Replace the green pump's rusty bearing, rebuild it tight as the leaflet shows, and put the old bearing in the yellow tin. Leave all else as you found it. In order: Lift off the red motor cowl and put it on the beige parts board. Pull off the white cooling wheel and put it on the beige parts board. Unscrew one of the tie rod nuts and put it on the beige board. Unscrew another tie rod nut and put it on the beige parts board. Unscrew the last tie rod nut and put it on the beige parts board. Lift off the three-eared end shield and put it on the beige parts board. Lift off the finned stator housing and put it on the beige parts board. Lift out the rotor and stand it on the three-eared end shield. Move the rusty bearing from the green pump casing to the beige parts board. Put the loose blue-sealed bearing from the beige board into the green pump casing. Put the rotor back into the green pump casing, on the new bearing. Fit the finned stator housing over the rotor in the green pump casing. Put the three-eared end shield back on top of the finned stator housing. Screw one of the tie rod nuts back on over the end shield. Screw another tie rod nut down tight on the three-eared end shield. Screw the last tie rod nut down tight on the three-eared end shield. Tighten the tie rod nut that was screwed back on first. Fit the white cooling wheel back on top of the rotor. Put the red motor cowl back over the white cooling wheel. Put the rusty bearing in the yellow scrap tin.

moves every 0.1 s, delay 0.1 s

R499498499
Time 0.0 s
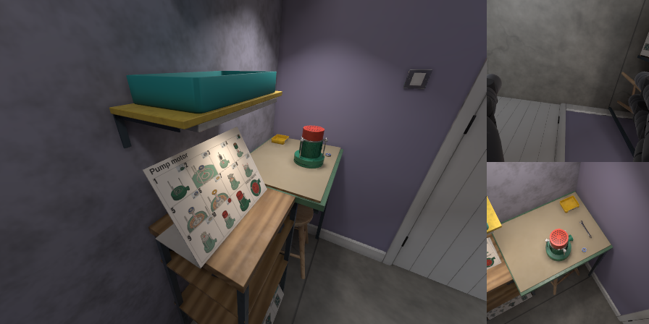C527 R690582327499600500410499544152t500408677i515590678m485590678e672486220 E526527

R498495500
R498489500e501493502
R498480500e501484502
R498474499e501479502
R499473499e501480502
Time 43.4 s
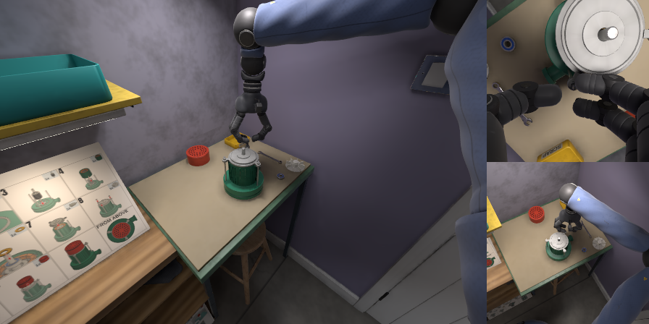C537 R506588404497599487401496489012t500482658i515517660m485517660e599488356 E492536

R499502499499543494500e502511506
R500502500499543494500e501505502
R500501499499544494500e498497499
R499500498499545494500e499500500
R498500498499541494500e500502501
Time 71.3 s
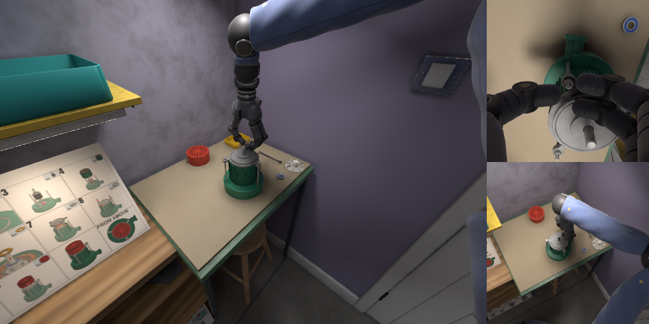C537 R503591402500600500572500430013t500481658i515517660m485516660e594474349 E492536

R498499502500543500500e497503503
R498498502500545500500
R499499501500548500500
R500500502500550499500m500501501e503514509
R500499502500551499500
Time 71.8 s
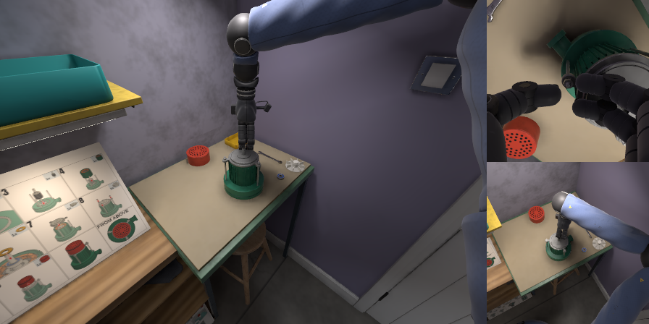C537 R502591403499600500494500400013t500481658i515517660m485516660e595479352 E492536

R500498502500551499500e503512507
R501498502500551500500
R502499501500550500500e505513506
R503500500500549499500
R502499499500549499500
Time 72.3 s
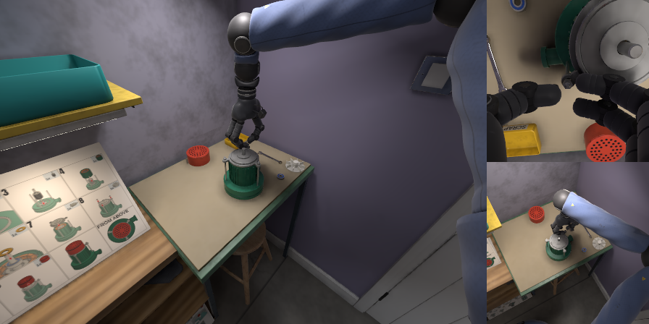C537 R503591405499600499415499447013t500481658i515517660m485517660e598485355 E492536

R502499499501549500500e506512505
R503499499501549500500
R503498498500548500500e504506502
R502499497500546500500e500495497
R501499497500544500500e500495497
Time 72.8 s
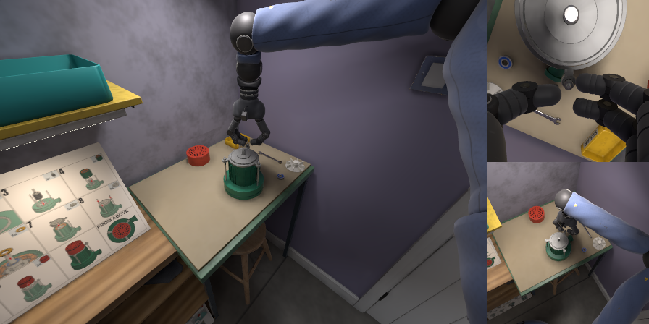C537 R505591405500600500406500535013t500481658i515517660m485517660e600490357 E492536

R501499496500544500500
R501499496500546500500
R501499497500545500500e504510504
R500499498500530500500
hold
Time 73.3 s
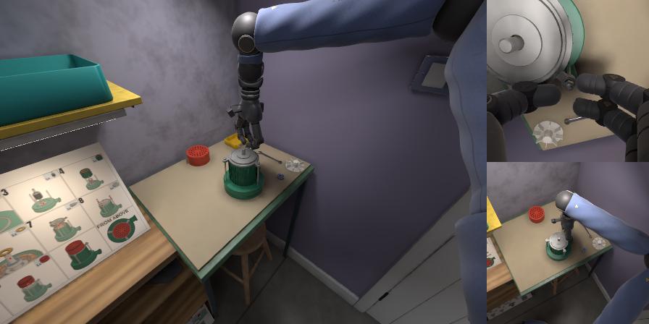C537 R506591404500600500464500593013t500481658i515517660m485517660e602491357 E492536

hold
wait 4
R500499499
hold
hold
hold
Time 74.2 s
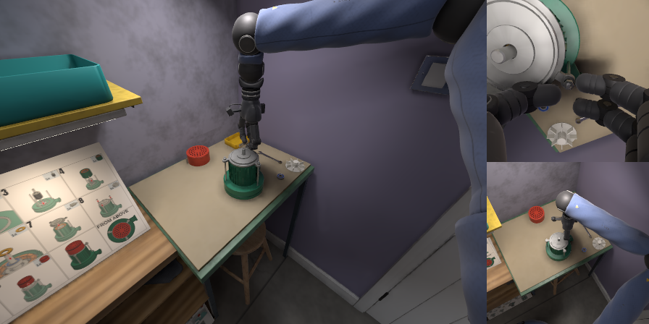C537 R506591404500600500473500596013t500481658i515517660m485517660e602492357 E492536

R499499499500499500500t500505500i500495500m500495500e498497499
R499499499500498500500e496492497
R499498499500500500500t500505500i500495500m500495500e496492497
R499498499500502500500t500504500i500495500m500494500e498495498
R499498499500500500500t500503500i500495500m500495500e500500500
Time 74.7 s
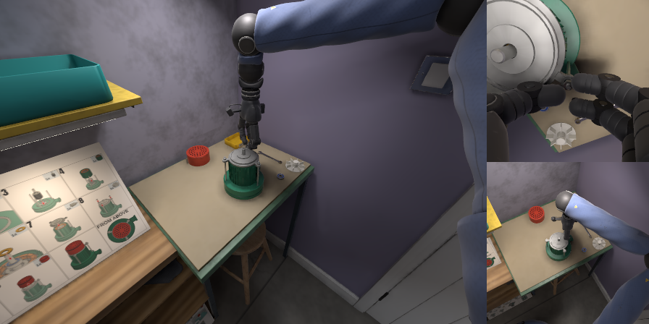C537 R506591404500600499473500596003t500486658i515512660m485512660e601488355 E492536

R499499499500495500500t500500499i500499499m500499499e501506503
R499500500500478500500t500502497i500497497m500499498
R498499501501461500500t500505496i500495496m500498497
R497498501501452500500i500494497m500496498e494492498
R497498501500451500500t500506497i500493497
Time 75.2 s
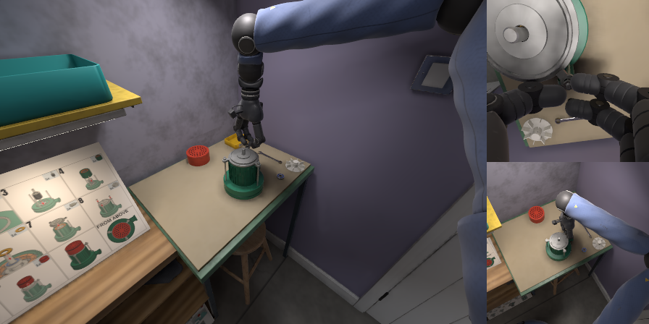C537 R506591404500600500437500578000t500487658i515512660m485508658e601488355 E492536

R496498501500451500500m500497499e492491497
R496498500500451500500t500506497i500492496e492490496
R496498500500451500500e492490496
R495498499500451500500m500499500e493491497
R495498498501451500500t500507497e493490496
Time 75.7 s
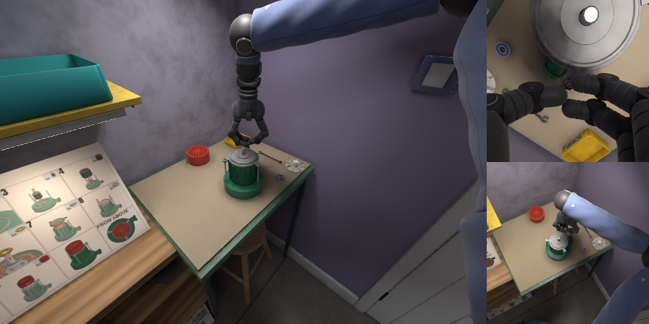C537 R504591405500600499400500498000t500488658i515512661m485504657e597482353 E492536

R496498498500451500500e493490496
R496498497500451500500e493490496
R496498496500450500500e494490495
R497498496500450500500e493489494
R497498495500449500500e493489493
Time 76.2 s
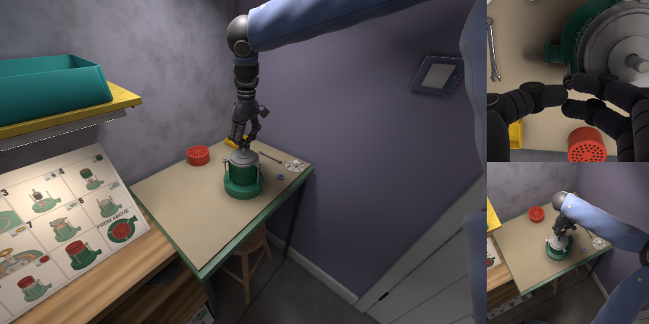C537 R503591405500600500442500419000t500488658i515512661m485504657e593475350 E492536

R498498495500449500500e494489493
R499498495500449500500e494489493
R499498495500449500500e494488493
R500498495500449500500e493487492
R501498496500449500500e493488491
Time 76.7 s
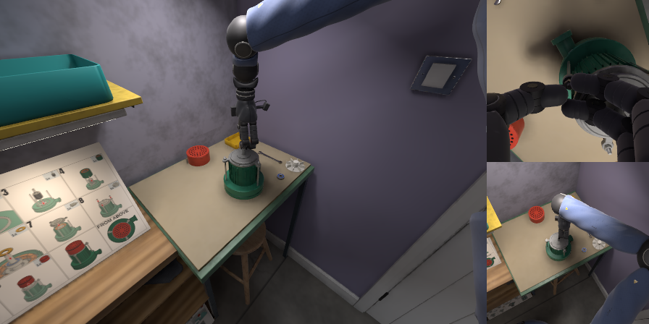C537 R502591403500600500533500406000t500489659i515512661m485504657e589468345 E492536

R502498496500449500500i500491496m500498500e493488491
R502498496500449500500e493488491
R503498497500449500500e492488492
R503498498500449500500
R503498499500450500500
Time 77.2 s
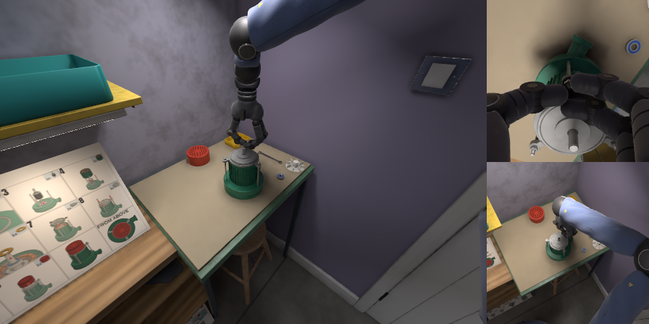C537 R503591401500600500596500473000t500488659i515512661m485503658e585460339 E492536

R503499499500451500500e489489491
R503499500500452500500
R503498501500451500500
R502498501500452500500e486489491
R502498502500453500500
